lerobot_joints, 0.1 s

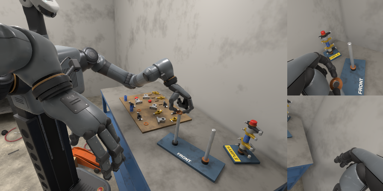R joints 58 88 -32 105 -98 79 -146, 548 -258 332, 0 0 -100, 100 0 0, 96, tips 17 -13 122, 29 106 123, 6 107 125, -18 107 121. L joints 36 43 -22 111 37 -89 69, 634 191 201, 4 -33 -94, -93 -36 8, 12, tips 18 -26 108, 26 -65 109, 6 -44 68, -13 -42 60. Torso joints 688. Base. Camera 743 -440 586, -38 81 -44, 90 44 3
{"right_j1.pos": 58.1, "right_j2.pos": 87.8, "right_j3.pos": -31.9, "right_j4.pos": 105.4, "right_j5.pos": -97.9, "right_j6.pos": 79.2, "right_j7.pos": -146.4, "right_grip.pos": 100, "right_thumb_x.pos": 16.8, "right_thumb_y.pos": -12.7, "right_thumb_z.pos": 121.9, "right_index_x.pos": 29.1, "right_index_y.pos": 106.0, "right_index_z.pos": 123.5, "right_middle_x.pos": 5.6, "right_middle_y.pos": 107.0, "right_middle_z.pos": 124.6, "right_ring_x.pos": -18.0, "right_ring_y.pos": 106.8, "right_ring_z.pos": 121.1, "left_j1.pos": 35.8, "left_j2.pos": 42.7, "left_j3.pos": -22.3, "left_j4.pos": 110.7, "left_j5.pos": 37.0, "left_j6.pos": -89.5, "left_j7.pos": 69.0, "left_grip.pos": 13, "left_thumb_x.pos": 17.8, "left_thumb_y.pos": -26.0, "left_thumb_z.pos": 107.7, "left_index_x.pos": 25.6, "left_index_y.pos": -65.1, "left_index_z.pos": 109.1, "left_middle_x.pos": 5.6, "left_middle_y.pos": -44.3, "left_middle_z.pos": 68.4, "left_ring_x.pos": -13.4, "left_ring_y.pos": -41.6, "left_ring_z.pos": 60.4, "t1.pos": 687.9, "forward.pos": 0.0, "left.pos": 0.0, "turn_left.pos": 0.0}

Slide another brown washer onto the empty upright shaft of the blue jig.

{"right_j1.pos": 58.0, "right_j2.pos": 87.8, "right_j3.pos": -31.8, "right_j4.pos": 105.4, "right_j5.pos": -97.9, "right_j6.pos": 79.2, "right_j7.pos": -146.4, "right_grip.pos": 100, "right_thumb_x.pos": 16.8, "right_thumb_y.pos": -12.7, "right_thumb_z.pos": 121.9, "right_index_x.pos": 29.1, "right_index_y.pos": 105.9, "right_index_z.pos": 123.5, "right_middle_x.pos": 5.6, "right_middle_y.pos": 107.0, "right_middle_z.pos": 124.6, "right_ring_x.pos": -18.0, "right_ring_y.pos": 106.8, "right_ring_z.pos": 121.1, "left_j1.pos": 35.4, "left_j2.pos": 42.6, "left_j3.pos": -22.5, "left_j4.pos": 110.3, "left_j5.pos": 36.6, "left_j6.pos": -88.7, "left_j7.pos": 68.7, "left_grip.pos": 10, "left_thumb_x.pos": 18.1, "left_thumb_y.pos": -27.6, "left_thumb_z.pos": 106.8, "left_index_x.pos": 25.6, "left_index_y.pos": -61.5, "left_index_z.pos": 107.4, "left_middle_x.pos": 5.6, "left_middle_y.pos": -44.1, "left_middle_z.pos": 67.9, "left_ring_x.pos": -13.5, "left_ring_y.pos": -41.7, "left_ring_z.pos": 59.9, "t1.pos": 687.9, "forward.pos": 0.0, "left.pos": 0.0, "turn_left.pos": 0.0}
